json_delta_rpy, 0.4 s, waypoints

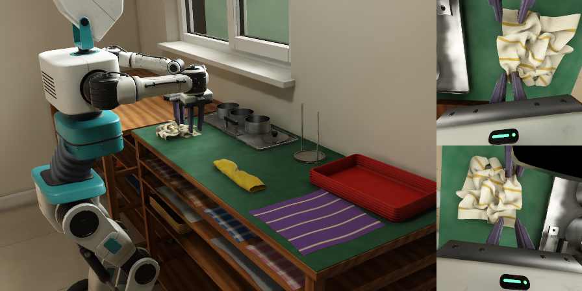R 512 82 27, 0 21 -98, 100 -3 0, 32. L 510 221 13, -1 0 -100, -98 -18 1, 16. Base. Camera -401 -1705 702, 46 81 -35, 86 -51 -5

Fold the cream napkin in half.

{"right": {"position": {"x": 0.5, "y": 0.1, "z": -0.4}}, "left": {"position": {"x": -3.1, "y": -0.1, "z": -4.0}, "rotation": {"roll": -0.2, "pitch": -0.2, "yaw": -0.1}, "grip": 0.04}, "base": {"forward": 0.1, "left": 0.0, "turn_left": 0.0}}
